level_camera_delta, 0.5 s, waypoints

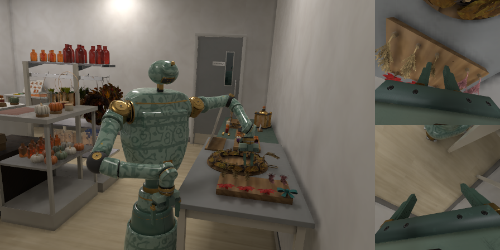R -67 654 1068, 0 100 0, 79 0 61, 110. L 387 563 1541, 1 97 -26, 100 0 6, 30. Base. Camera 683, 1 22 98, 100 -4 0

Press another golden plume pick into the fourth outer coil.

R500500500 L496521496499501500500 B500500500
